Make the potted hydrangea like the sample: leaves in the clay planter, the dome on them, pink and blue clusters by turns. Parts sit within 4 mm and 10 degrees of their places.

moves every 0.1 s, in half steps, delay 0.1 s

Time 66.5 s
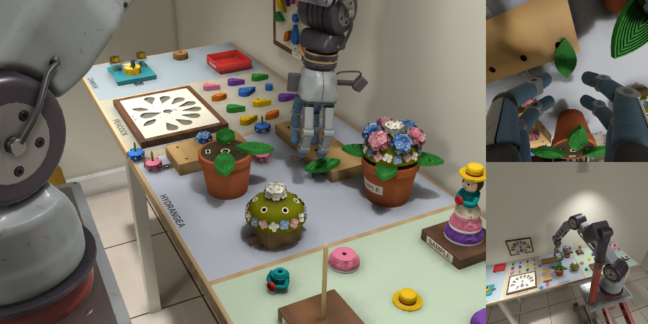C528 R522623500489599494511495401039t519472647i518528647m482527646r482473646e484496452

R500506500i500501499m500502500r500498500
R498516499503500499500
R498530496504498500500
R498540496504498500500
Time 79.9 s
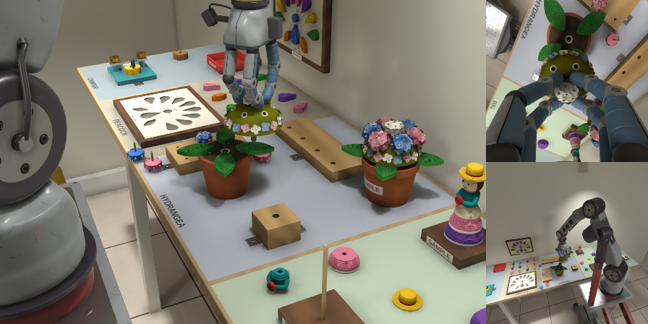C528 R496590485500600499552500586008t519488646i518512646m482512646r482487646e457463428

hold
R500500500
hold
hold
R491502504
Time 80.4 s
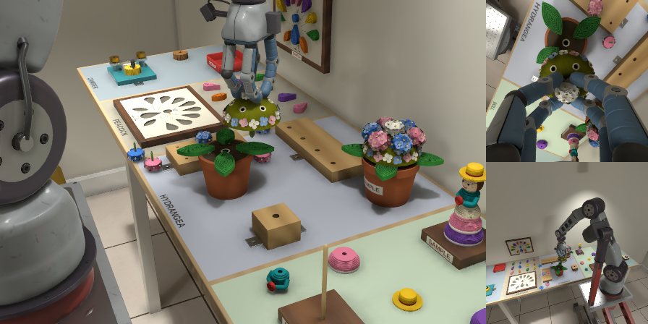C528 R496589486500600500552500586008t519488646i518512646m482512646r482487646e457463429

R479504511
R466508521500504500500
R457510525500508500500
R457514525500508500500
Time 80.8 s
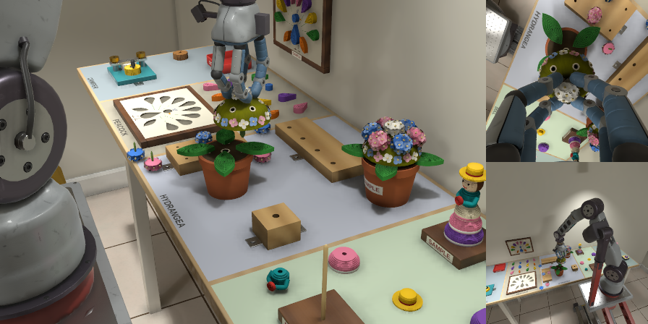C528 R490591490500600500554500584008t519488646i518512646m482512646r482487646e455463430

R464516520502506501500
R477522514502504501500
R490526505
R497528501
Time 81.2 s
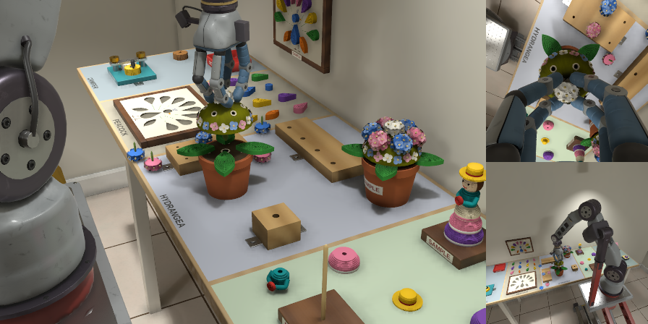C528 R483595494500600500557500582008t519488646i518512646m482512646r482487646e453465434

R500528500
R500530500
R500532500
R500530500
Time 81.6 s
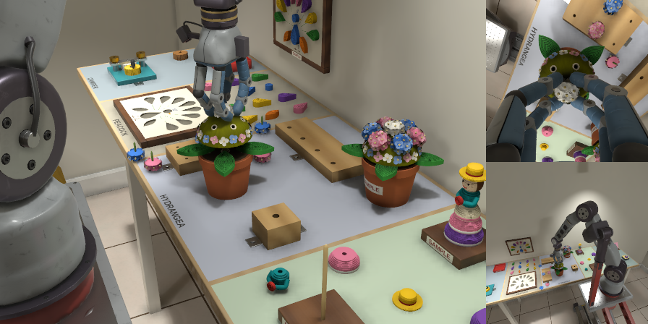C528 R483601494500600500557500582008t519488646i518512646m482512646r482487646e454467437

R500528500
R501520498
R500512500
hold
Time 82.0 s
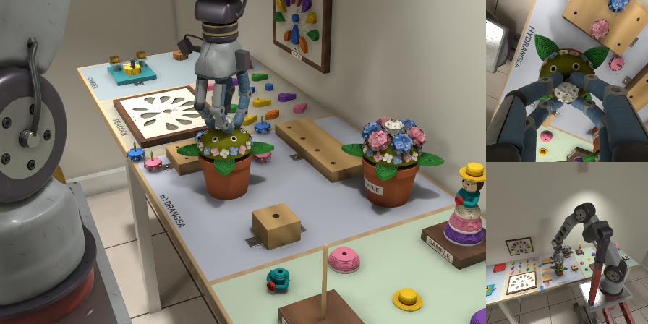C528 R483606494500600500557500582008t519488646i518512646m482512646r482487646e456470441

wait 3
Rt499504499i501494498m501495499r501508497
Rt500502499i500497499m500497499r500504498
Rt501500500i500499500m500499500r500500501
Rt500499500i500501500m500501500r500499500
Rr500499500
Rt499499500i500501500m500502500
Rt500498500i500502500r500499500
Rt500494500i500506500m500506500r500494500
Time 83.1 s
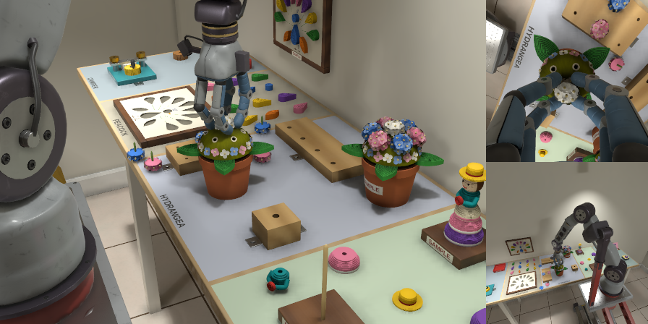C528 R483607494500600500557500582011t519486646i518513646m482514646r482486646e456470441

Rt500490500i500511500m500510500r500489500
Ri500511500r500488500
Rt500496500i500506500r500494500
Rr500499500
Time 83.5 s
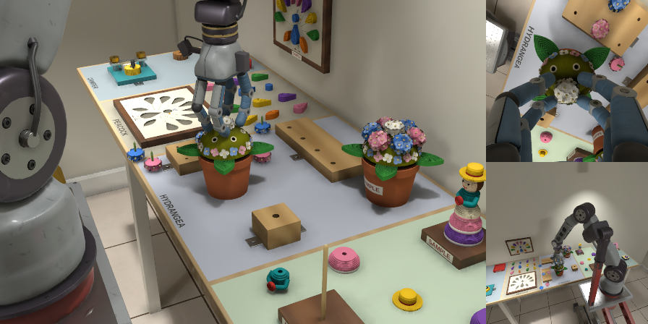C528 R483607494500600500557500582031t519477646i518523646m482522646r482476646e456470441

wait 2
Rm500500501
R500496500
R500488500
R500476500
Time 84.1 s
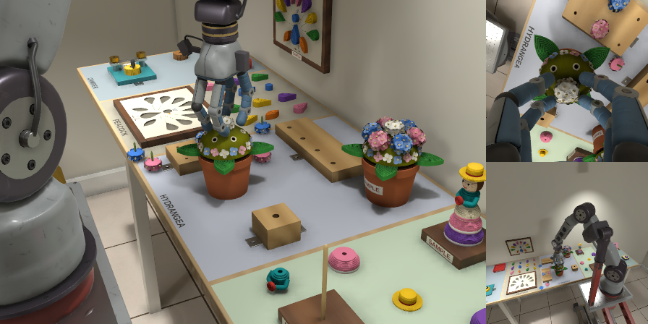C528 R483606494500600500557500582031t519477646i518524646m482524647r482476646e456470441

R500464500
R500462500
R500472500
R500484500
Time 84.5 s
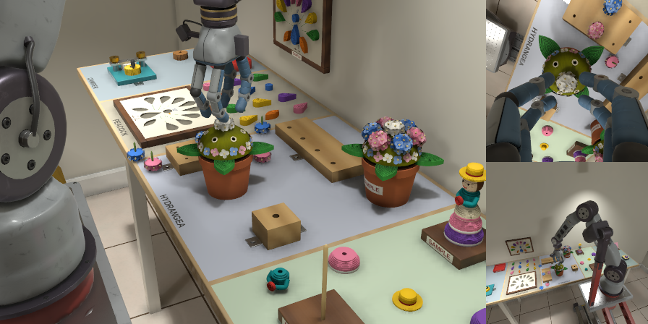C528 R483599494500600501557500582031t519477646i518524646m482524647r482476646e454467437

hold
hold
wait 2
R496500514496500495500t500497501i500502501m500502500r500498501
R490502531491502488500t500495501i500504501m500505500r500495501
